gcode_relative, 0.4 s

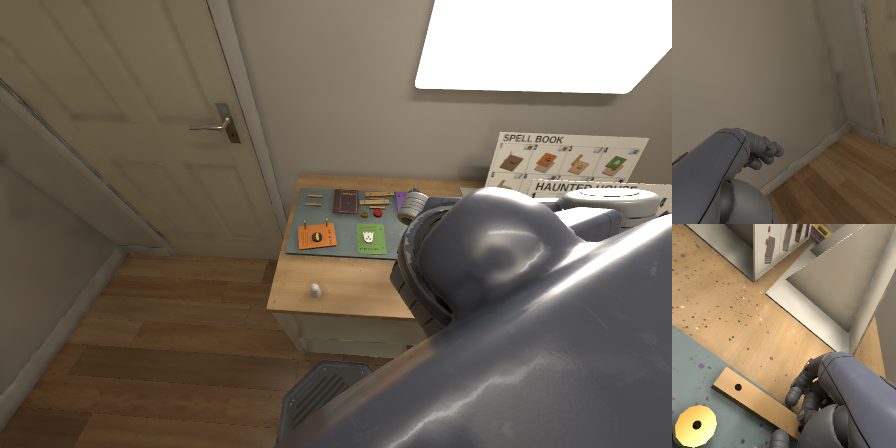R 170 -529 7, 0 0 -100, -70 -72 0, 13, tips 17 28 106, 17 68 108, 6 43 74, -10 40 66, -22 39 60. L 309 392 299, 35 -11 -93, -84 -48 -25, 96, tips 15 12 123, 21 -106 124, 4 -106 125, -13 -107 122, -28 -104 102. Base. Head -41 52. Camera 87 -50 628, 47 -41 -78, -66 -75 0

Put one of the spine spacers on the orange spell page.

T1 G91 G1 X0.0 Y0.0 Z0.0 A0.0 B0.0 C0.0 S13.9
T1 M100 (thumb) -0.1 -1.7 -0.2
T1 M100 (index) 0.4 -0.5 -0.3
T1 M100 (ring) 0.0 0.0 -1.0
